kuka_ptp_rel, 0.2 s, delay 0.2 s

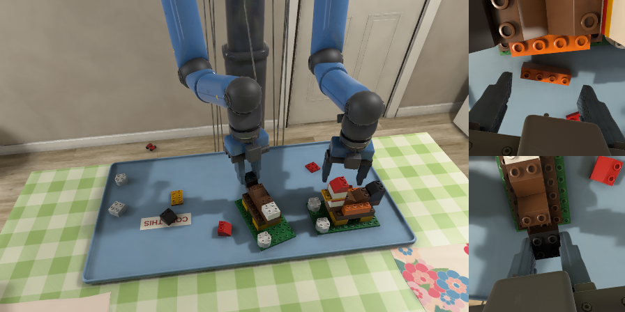R joints -21 9 104 0 -108 3, 458 -67 104, 10 3 -99, 31 -95 0, 30. L joints -4 6 99 0 -106 -10, 456 184 56, 0 -1 -100, -25 -97 1, 78. Torso joints 829. Base. Camera 975 -134 674, -72 5 -69, 10 99 -4

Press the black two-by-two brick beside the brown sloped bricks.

R: PTP_REL {A1 -0.17, A2 0.01, A3 -0.06, A4 -0.05, A5 0.05, A6 0.15}
R: GRIP(0.0)
L: PTP_REL {A1 0.12, A2 -0.02, A3 -0.10, A4 0.03, A5 0.14, A6 -0.11}
